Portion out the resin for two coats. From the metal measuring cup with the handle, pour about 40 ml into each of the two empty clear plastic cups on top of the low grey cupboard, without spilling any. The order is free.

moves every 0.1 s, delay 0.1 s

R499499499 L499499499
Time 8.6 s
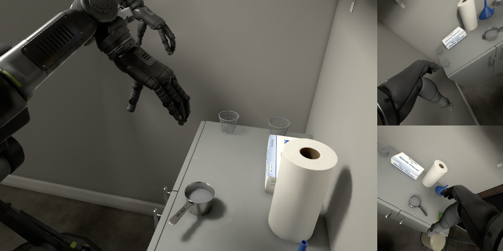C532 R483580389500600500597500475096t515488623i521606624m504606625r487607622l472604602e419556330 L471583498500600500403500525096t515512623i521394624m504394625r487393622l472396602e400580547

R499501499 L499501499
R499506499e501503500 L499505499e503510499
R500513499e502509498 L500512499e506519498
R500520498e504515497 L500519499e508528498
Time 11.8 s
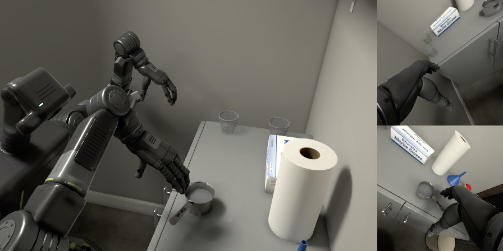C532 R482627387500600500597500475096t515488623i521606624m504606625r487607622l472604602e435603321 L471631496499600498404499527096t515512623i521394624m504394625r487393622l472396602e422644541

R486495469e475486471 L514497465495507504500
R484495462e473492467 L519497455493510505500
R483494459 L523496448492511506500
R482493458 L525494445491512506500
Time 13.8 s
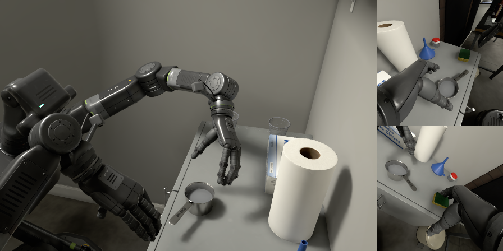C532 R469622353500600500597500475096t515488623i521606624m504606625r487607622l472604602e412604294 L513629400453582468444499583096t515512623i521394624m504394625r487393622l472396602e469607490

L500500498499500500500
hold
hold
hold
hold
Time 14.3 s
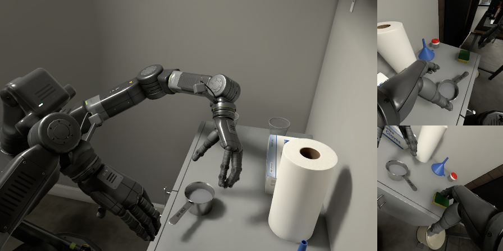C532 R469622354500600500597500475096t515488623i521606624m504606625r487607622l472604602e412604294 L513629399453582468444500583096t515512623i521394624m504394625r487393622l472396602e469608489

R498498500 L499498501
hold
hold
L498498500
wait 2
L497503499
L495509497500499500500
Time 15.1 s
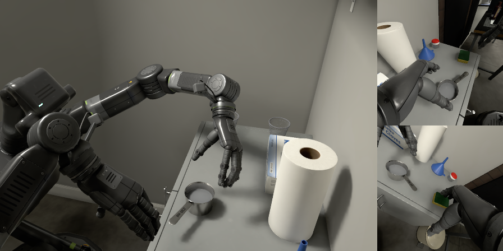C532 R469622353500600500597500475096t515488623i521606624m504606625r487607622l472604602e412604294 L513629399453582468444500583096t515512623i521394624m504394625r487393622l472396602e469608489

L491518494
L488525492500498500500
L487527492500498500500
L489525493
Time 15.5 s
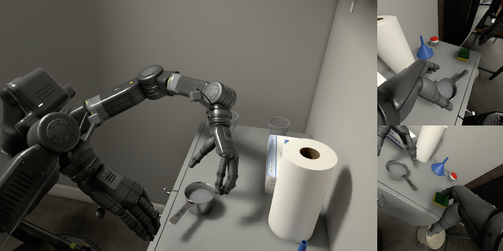C532 R469622353500600500597500475096t515488623i521606624m504606625r487607622l472604602e412604294 L510637397453582467442500582096t515512623i521394624m504394625r487393622l472396602e469611492

L492522495
L493520496
L495517498
L496512498
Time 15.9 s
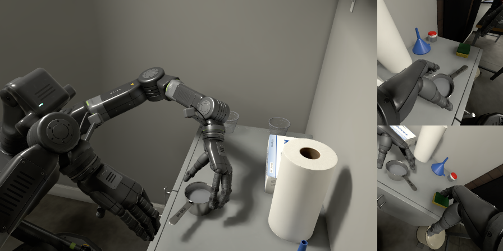C532 R469622353500600500597500475096t515488623i521606624m504606625r487607622l472604602e412604294 L507646395453582467442500581096t515512623i521394624m504394625r487393622l472396602e469613494

L497507499
hold
hold
Lt500498501i500502501m500503500r500503500l500502501
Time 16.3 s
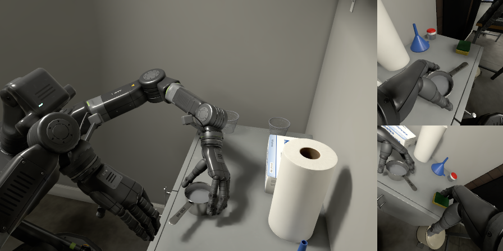C532 R469622353500600500597500475096t515488623i521606624m504606625r487607622l472604602e412604294 L506649394453582467442500581096t515512623i521394624m504394625r487393622l472396602e470614494

Lt500492501i500508501m500508500r500508500l500506503
Lt500489501i500511501m500512500r500512500l500508504
Lt500488500i500513500m500512500r500512500
Lt500488500i500511500m500512500r500512500l500504502
Lt500498500i500501500m500501500r500506500l501506503
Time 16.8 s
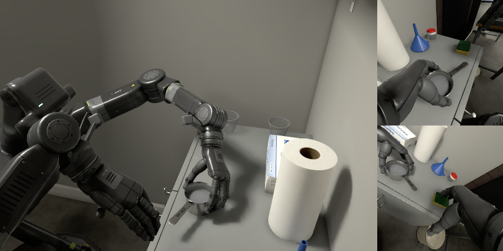C532 R469622353500600500597500475096t515488623i521606624m504606625r487607622l472604602e412604294 L506649394453582467442500581077t515499624i521408625m504407625r488407622l472404606e470614494

Lt500488501i500504501m500502500r500505500l501507503
Lt501472498i500512500m500506499
Lt503457493i499522499m500512499
Lt503458492i499523498m500513499r500507500
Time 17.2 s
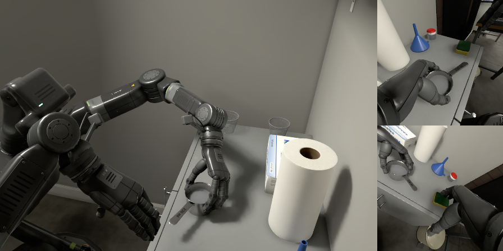C532 R469622353500600500597500475096t515488623i521606624m504606625r487607622l472604602e412604294 L506649394453582467442500581069t515493625i521410626m504409625r487411622l473410609e470614494

Lt503458490i499526497m500516498l500503500
Lm500517498l500504500
Lt502459491r501507500
Lt501462492i500523498m501515498
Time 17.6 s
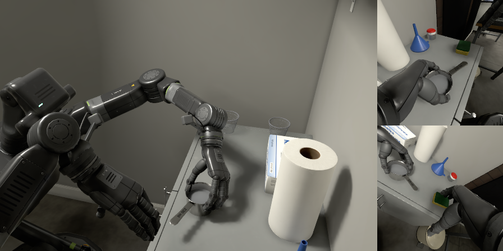C532 R469622353500600500597500475096t515488623i521606624m504606625r487607622l472604602e412604294 L506649394453582467442500581067t516492624i521411625m503409625r487412622l473415609e470614494

Lt499468495i499519499m501513499r501506500
Lt499473496i499516499m501510499r501505500
Lt498477498i498513500
Lt498480498i498512500r501504500
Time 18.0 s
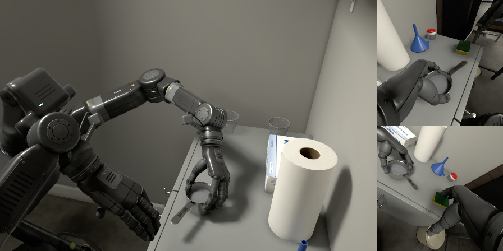C532 R469622353500600500597500475096t515488623i521606624m504606625r487607622l472604602e412604294 L506648394454582467442500581067t516492624i522412625m503409625r487412622l473415609e470614494

L500498501t498482499i498510500m501509500
L500495501500499501500t499480499i498511500
L500489500t499474498i498514500m501510500r501505500
L499483500t500468496i499516499m501511499
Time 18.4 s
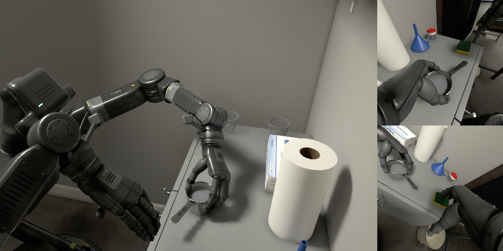C532 R469622353500600500597500475096t515488623i521606624m504606625r487607622l472604602e412604294 L506648395453582467441499581068t515494624i521413625m504410625r487412622l473415609e469614494

L499475500t501465495i499517499m501512499
L499470500t501464494i499518499r501506500
L499469500t502465494
L499473500i498517499
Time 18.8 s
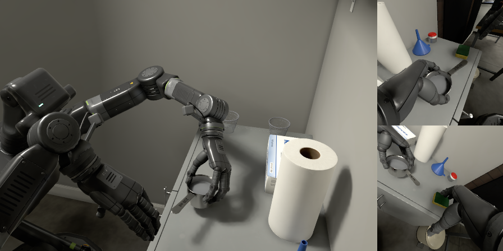C532 R469622354500600500597500475096t515488623i521606624m504606625r487607622l472604602e412604294 L506639394453582466441499581067t515493624i522413625m504410625r487412622l473415609e469609493

L499479500t501467495
L499485500t501469496i498516499
L499491500t501471496i498515499m501511499r502505500
hold
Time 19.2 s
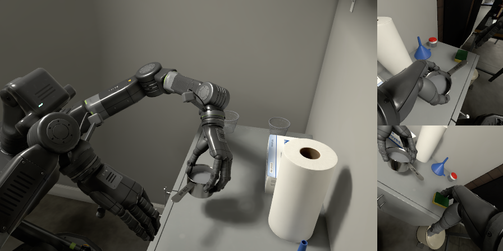C532 R469622353500600500597500475096t515488623i521606624m504606625r487607622l472604602e412604294 L506631394453582466441499581067t515493624i522413625m504410625r487412622l473415609e468607491

Lt501472497i498514500
Lt500473497
hold
L499498501
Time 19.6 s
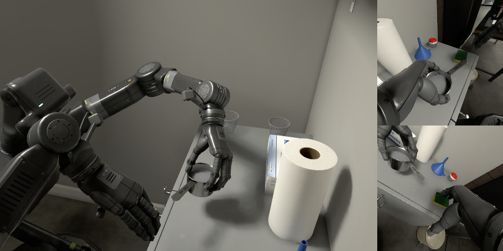C532 R469622353500600500597500475096t515488623i521606624m504606625r487607622l472604602e412604294 L506631394453582466441499581067t515493624i521413626m504410625r487412622l473415609e468607491

L500497504500499499500t501470496i499516499
L502495509500498499500t501468496m501512499
L505493517501496498500
L507490525501494498500
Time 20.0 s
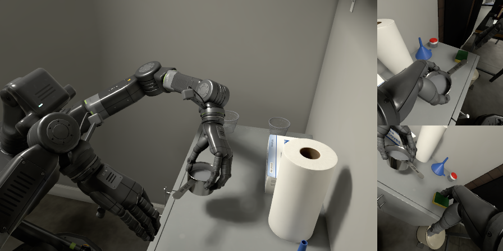C532 R469622353500600500597500475096t515488623i521606624m504606625r487607622l472604602e412604294 L507630396454582466440500580067t515493624i522413626m504410625r488412622l473415609e467606494

L510487535501492497500t501469496
L513486543502490496500
L516486550503487495500
L516488552503486495500
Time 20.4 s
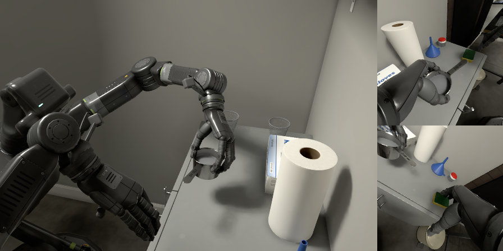C532 R469622354500600500597500475096t515488623i521606624m504606625r487607622l472604602e412604294 L512626411462585462430501572067t515493624i522413626m504410625r488412622l473415609e461604504

L517492554503485495500
L517495554503485495500
L517497554503485495500
L516497553503485494500e484510523
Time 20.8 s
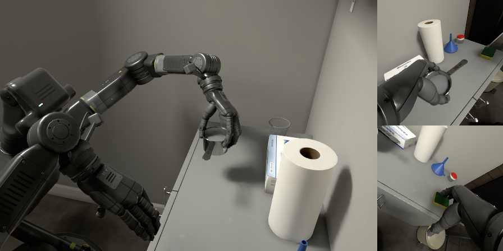C532 R469622354500600500597500475096t515488623i521606624m504606625r487607622l472604602e412604294 L520624432476588459417504556067t515493624i522413626m504410625r488412622l473415609e453605515

L517498554503485494500e484510521
L517497553503485494500e485508518
L517498553503485495500
L516497553503484495500
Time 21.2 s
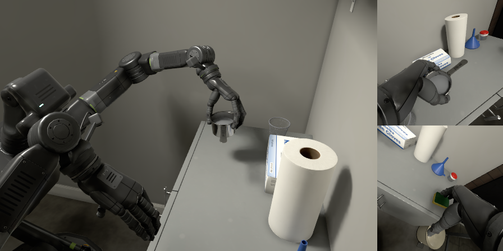C532 R469622354500600500597500475096t515488623i521606624m504606625r487607622l472604602e412604294 L528624453492591459408509538067t515493624i522413626m504410625r488412622l473415609e446609523

L516500553503485495500
L517501552503485494500
L517503550503486495500
L515504547503488495500
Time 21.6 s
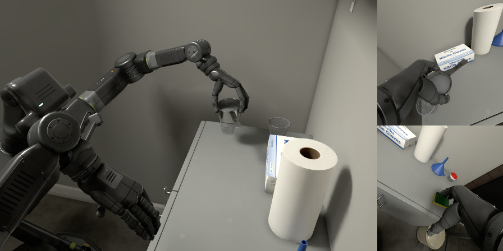C532 R469622354500600500597500475096t515488623i521606624m504606625r487607622l472604602e412604294 L535625475506592462403514519067t515493624i522413626m504410625r488412622l473415609e441612528

L512503539503490496500
L509502531502492497500
L506501521501494498500
L503500513
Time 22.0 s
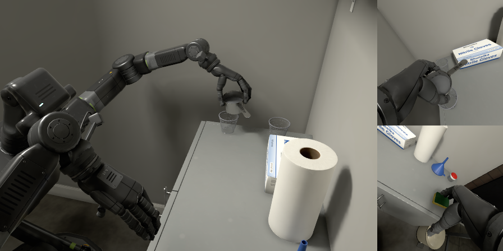C532 R469622354500600500597500475096t515488623i521606624m504606625r487607622l472604602e412604294 L541627490515593466402518506067t515493624i522413626m504410625r488412622l473415609e439614530

L501499505501499499500
hold
hold
hold
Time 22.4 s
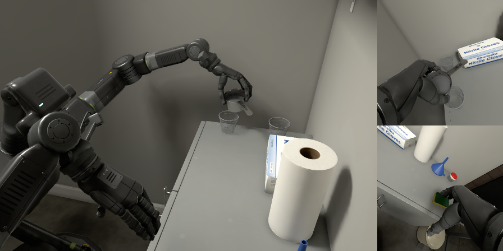C532 R469622354500600500597500475096t515488623i521606624m504606625r487607622l472604602e412604294 L542628492517593467402519505067t515493624i522413626m504410625r488412622l473415609e439614530

hold
hold
hold
L498497498
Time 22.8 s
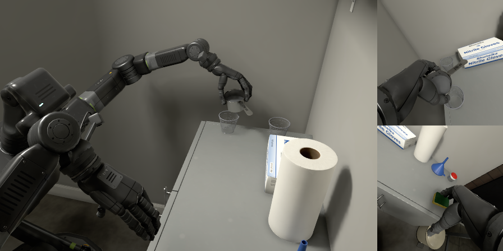C532 R469622354500600500597500475096t515488623i521606624m504606625r487607622l472604602e412604294 L542628492517593467402519505067t515493624i522413626m504410625r488412622l473415609e439614530

hold
hold
Lt501470496i497515499
hold
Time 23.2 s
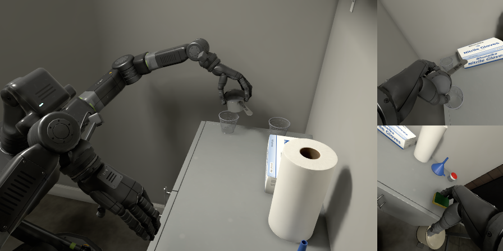C532 R469622354500600500597500475096t515488623i521606624m504606625r487607622l472604602e412604294 L541627492517593467402519505067t515493624i522413626m504410625r488412622l473415609e439614530

hold
L499497500501499499500
L499497501502499498500
L499497501504499496500
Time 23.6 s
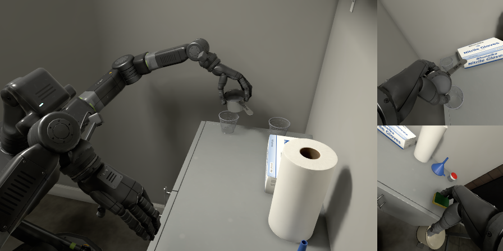C532 R469622354500600500597500475096t515488623i521606624m504606625r487607622l472604602e412604294 L542627492517593467402520504067t516493624i520413625m504410625r488412622l473415609e438614531

L498496500506500494500
L498496498507500493500
L497496498508500492500
L497497498509500491500
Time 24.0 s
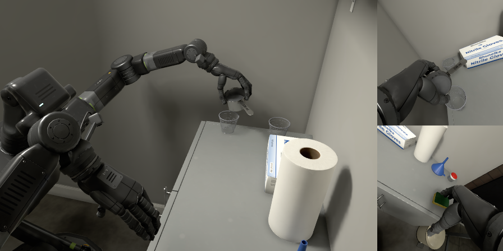C532 R469622354500600500597500475096t515488623i521606624m504606625r487607622l472604602e412604294 L542627492525594475404527506067t516493624i520413625m504410625r488412622l473415609e437615532

L497496498509500491500t501468495i500517499r500504500l500501500
L497497498509500492500
L497497498508500493500
L497497498507500494500
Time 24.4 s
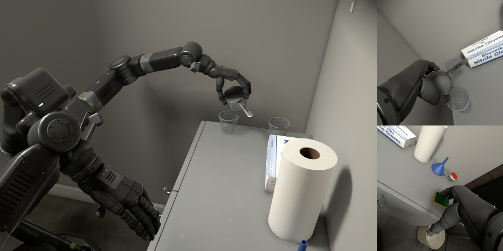C532 R469622354500600500597500475096t515488623i521606624m504606625r487607622l472604602e412604294 L542626492535593486408537510066t516493624i521413625m504410625r487412622l473416609e434617534

L498497498505500494500t501470496i499516499m500511499e500507502
L498498498504500495500
L498499498505500495500t501471496i499515499r501503500l500501500
L497497498505501495500t501472496
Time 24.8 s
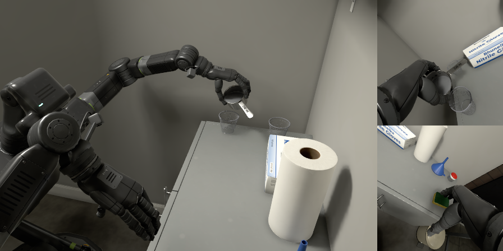C532 R469622354500600500597500475096t515488623i521606624m504606625r487607622l472604602e412604294 L542626492542590493410543512067t516493624i521413625m503410625r487412622l473416609e434619535

L497497498505500495500
L497498498504500496500
L498499498505500496500t500473497i499514499m501510499
L498499498504500496500t500475497
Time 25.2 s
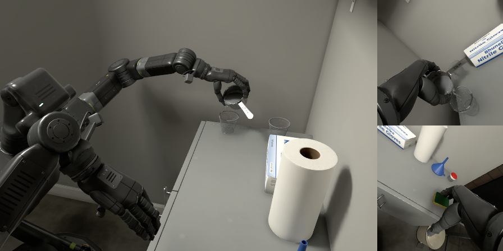C532 R469622354500600500597500475096t515488623i521606624m504606625r487607622l472604602e412604294 L541626492548588498413547515067t517493624i521413625m503410625r487412622l473417609e433620535

L498498499504500496500i499513500
L498498499503500497500t500476498
L498498499502500498500t500477498r500502500
hold
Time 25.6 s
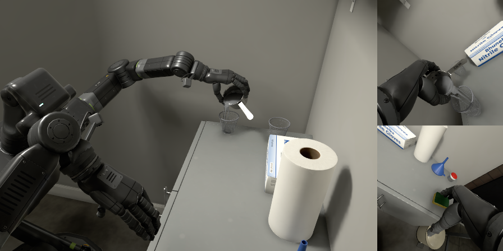C532 R469622354500600500597500475096t515488623i521606624m504606625r487607622l472604602e412604294 L541626492552585503416551518067t517493624i521413625m504410625r487412622l473417609e432621536

Lt500475497r500503500
Lt500473497i499514499m500511499
Lt500472497i499515499
hold
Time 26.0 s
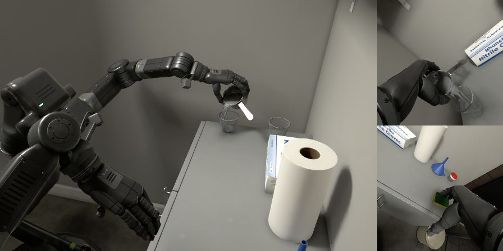C532 R469622354500600500597500475096t515488623i521606624m504606625r487607622l472604602e412604294 L541626492552585503416551518067t517493624i521413625m504410625r487413622l473417609e432621536

Lt500473497
hold
hold
Lt500474497i500513499m501510499
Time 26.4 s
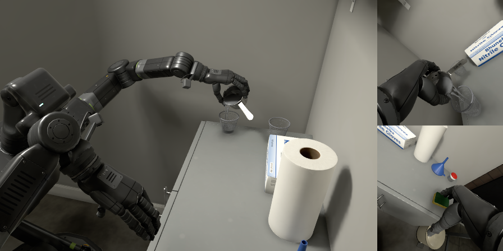C532 R469622354500600500597500475096t515488623i521606624m504606625r487607622l472604602e412604294 L541626492552585503416551518067t517493624i521413625m503411625r487413622l473417609e432621536

hold
hold
Lt500475498
L499498500498500502500
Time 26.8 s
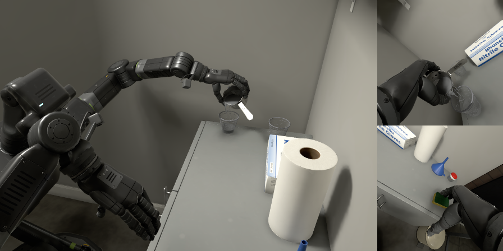C532 R469622354500600500597500475096t515488623i521606624m504606625r487607622l472604602e412604294 L541626492552585503416551518067t517493624i522414625m504410625r487413622l473417609e432621536

L500497501495500505500t500477498i499512500m500509499
L500496501493500507500
L500496501492500508500t500475498
L500497501492500507500t500474497i499513499m500510499
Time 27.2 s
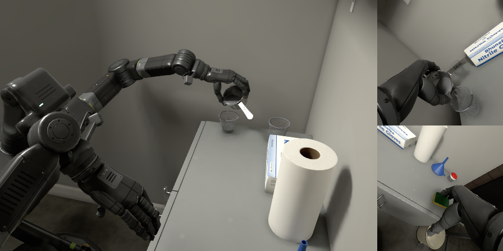C532 R469622354500600500597500475096t515488623i521606624m504606625r487607622l472604602e412604294 L541626492546589497412546514067t517493624i522413625m504410625r487413622l473417609e433619535

L500498501493500506500t500473497i499514499
hold
Lm501510499
L499498499500500500500t500474497
